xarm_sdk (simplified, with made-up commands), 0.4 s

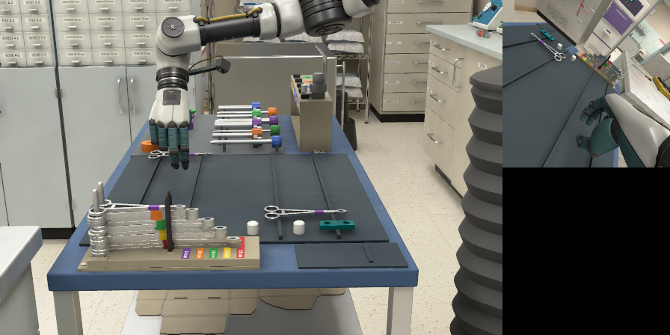R 331 -628 57, 0 0 -100, 71 71 0, 24, tips 15 27 124, 24 67 126, 6 66 125, -10 40 66, -21 39 59. Base. Camera 1107 304 426, -69 -66 -31, -69 73 -1
arm.set_servo_cartesian([331.1, -628.3, 57.4, -179.9, -0.3, 134.9])
arm.set_gripper_position(215)
arm.move_thumb(14.9, 27.3, 124.3)
arm.move_index(23.9, 66.7, 125.7)
arm.move_middle(5.9, 66.5, 125.1)
arm.move_ring(-9.8, 40.1, 66.1)
arm.move_little(-21.4, 39.0, 59.4)
base.move(0.0, 0.0, 0.0)

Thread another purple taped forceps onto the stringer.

arm.set_servo_cartesian([330.7, -628.3, 57.7, -179.9, -0.3, 134.9])
arm.set_gripper_position(218)
arm.move_thumb(14.9, 27.4, 124.3)
arm.move_middle(5.8, 67.2, 125.2)
arm.move_ring(-9.8, 40.2, 65.7)
arm.move_little(-20.7, 39.1, 58.9)
base.move(-52.5, -51.3, 1.3)
